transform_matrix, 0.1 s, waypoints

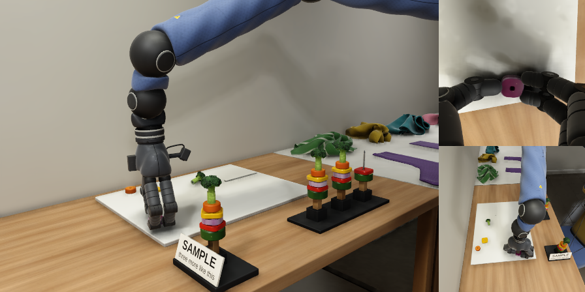R 837 46 11, -2 2 -100, -82 58 2, 25, tips 0 -25 157, 15 22 159, -15 23 159. Camera 291 642 349, 52 -82 -21, -85 -53 -4
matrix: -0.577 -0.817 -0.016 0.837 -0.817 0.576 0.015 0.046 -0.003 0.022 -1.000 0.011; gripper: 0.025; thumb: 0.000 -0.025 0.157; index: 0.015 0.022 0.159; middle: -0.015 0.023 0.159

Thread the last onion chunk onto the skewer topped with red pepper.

matrix: -0.585 -0.811 -0.016 0.836 -0.811 0.585 0.014 0.045 -0.002 0.021 -1.000 0.019; gripper: 0.010; thumb: 0.000 -0.020 0.156; index: 0.015 0.016 0.157; middle: -0.015 0.017 0.157
